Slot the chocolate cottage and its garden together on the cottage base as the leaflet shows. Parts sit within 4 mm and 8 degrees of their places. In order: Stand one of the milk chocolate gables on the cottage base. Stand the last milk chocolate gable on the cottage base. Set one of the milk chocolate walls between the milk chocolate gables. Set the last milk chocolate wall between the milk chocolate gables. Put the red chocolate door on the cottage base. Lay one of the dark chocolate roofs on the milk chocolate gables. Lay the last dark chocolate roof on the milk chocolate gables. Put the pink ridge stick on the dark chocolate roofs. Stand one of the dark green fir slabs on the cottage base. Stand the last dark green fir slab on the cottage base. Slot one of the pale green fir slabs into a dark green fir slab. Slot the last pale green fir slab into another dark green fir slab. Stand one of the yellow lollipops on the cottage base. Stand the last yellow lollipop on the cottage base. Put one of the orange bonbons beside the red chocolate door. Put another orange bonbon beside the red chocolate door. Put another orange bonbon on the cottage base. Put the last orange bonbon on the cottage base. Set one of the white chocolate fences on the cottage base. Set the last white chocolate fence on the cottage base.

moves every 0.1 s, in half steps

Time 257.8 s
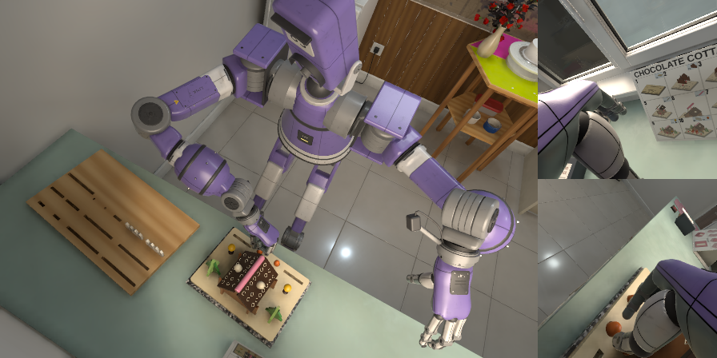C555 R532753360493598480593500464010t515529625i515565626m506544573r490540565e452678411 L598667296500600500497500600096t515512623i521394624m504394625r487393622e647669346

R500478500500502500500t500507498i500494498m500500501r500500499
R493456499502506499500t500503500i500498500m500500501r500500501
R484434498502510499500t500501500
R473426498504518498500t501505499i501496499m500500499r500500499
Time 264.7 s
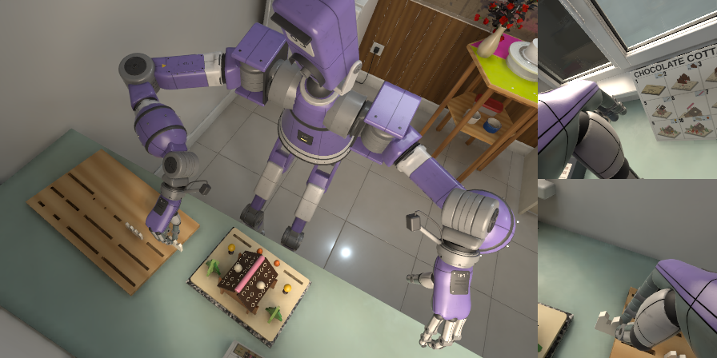C555 R471734355518597485436500423000t515539624i516555626m506544565r490542558e439677448 L598667296500600500497500600096t515512623i521394624m504394625r487393622e647669346

R595458483t501507498i501493498e509490432
R598460481502500499500t501508497i501491497
R595462483t502509497i502490496m500500499r500500499
R595462485t501511497i502488496m500500498
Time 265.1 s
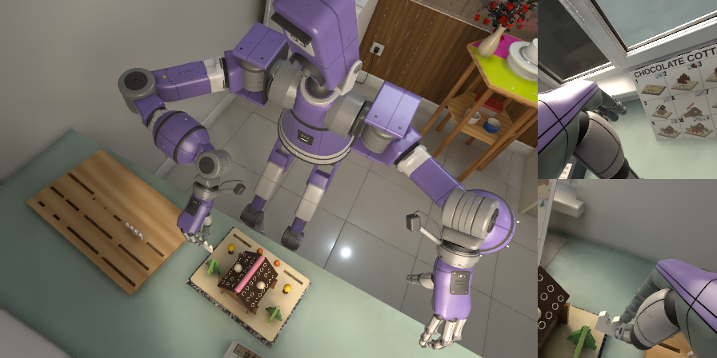C555 R492726351519597485436501423000t516539624i516554625m506545564r490543557e442676431 L598667296500600500497500600096t515512623i521394624m504394625r487393622e647669346

R596460482502498499500t501512496r500501499e536486408
R598462481t501513495i502487495e543482405
R596462482r500500499e553486407
R597462484e560482410
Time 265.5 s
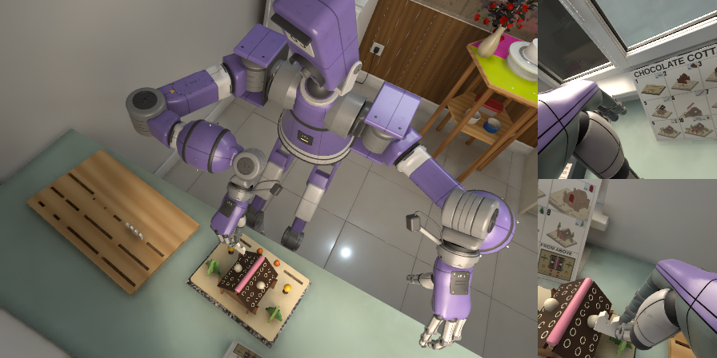C555 R513717348519597486437501423000t516539624i516554625m506545563r490543556e451673412 L598667296500600500497500600096t515512623i521394624m504394625r487393622e647669346

R599460483i502488495
R595462483503500501500
R595464483e577474425
R601474482e584456431
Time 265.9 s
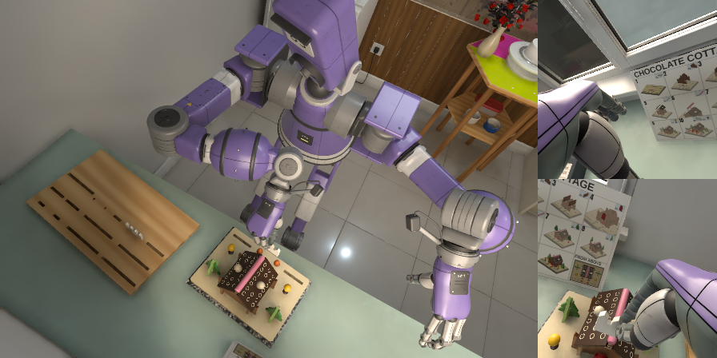C555 R534709344518597487437502423000t516539624i516554625m506545563r490543556e467668394 L598667296500600500497500600096t515512623i521394624m504394625r487393622e647669346

R599490483e587446443
R589524485e579470455
R571560488e568512466
R552586489e547560477
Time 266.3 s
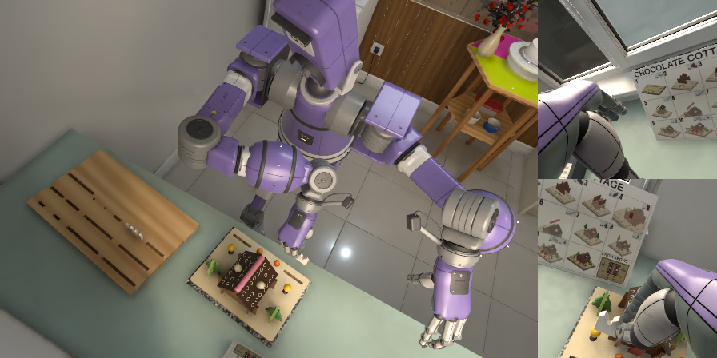C555 R552717341518598488437502423000t516539624i516554625m506545563r490543556e485663383 L598667296500600500497500600096t515512623i521394624m504394625r487393622e647669346

R532594493e531598492
R521600498e520620507
R513600499e515620520
R506594500e511610528
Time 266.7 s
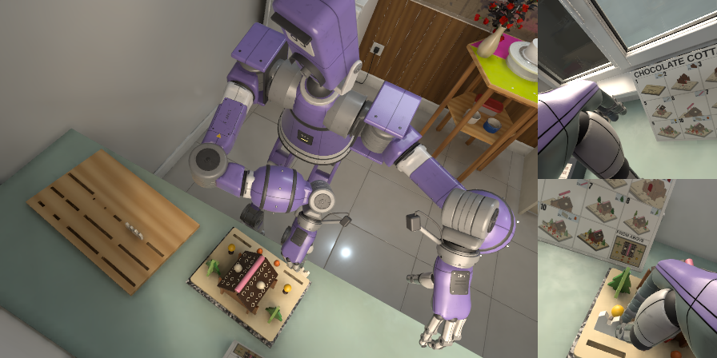C555 R557738341518598488437503423000t516539624i516554625m506545563r490543556e490686383 L598667296500600500497500600096t515512623i521394624m504394625r487393622e647669346

R503578501e508592531
R500560500e507572527
R500542500e505552524
R500522500e503528514
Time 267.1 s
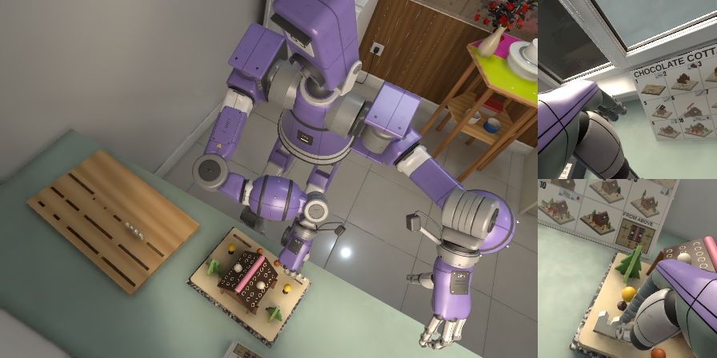C555 R557750341519597488437502423000t516539624i516554625m506545563r490543556e492702389 L598667296500600500497500600096t515512623i521394624m504394625r487393622e647669346

hold
hold
hold
R498500501496498502500e498506505
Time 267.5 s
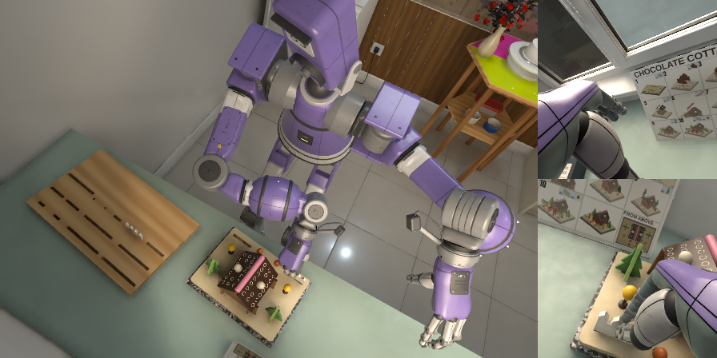C555 R557750341518597487437502423000t516539624i516554625m506545563r490543556e492703390 L598667296500600500497500600096t515512623i521394624m504394625r487393622e647669346

R499500503494498502500e499512507
R499500503493498503500e498510505
R501500502492498501500
hold
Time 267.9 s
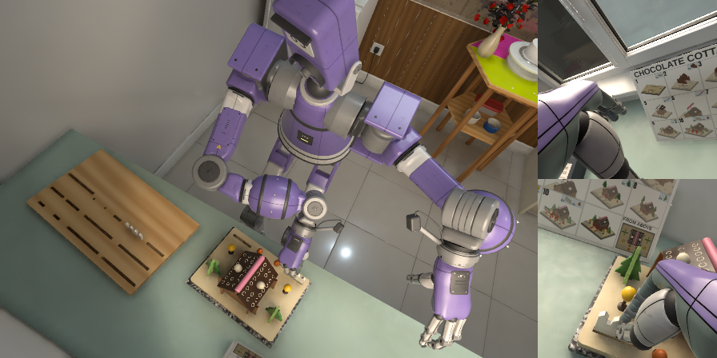C555 R557750341517597482438497422000t516539624i516554625m506545563r490543556e492705391 L598667296500600500497500600096t515512623i521394624m504394625r487393622e647669346

hold
hold
R500500500497500503500
R500500500496500506500e509510505
R501500502495500509500e511516506
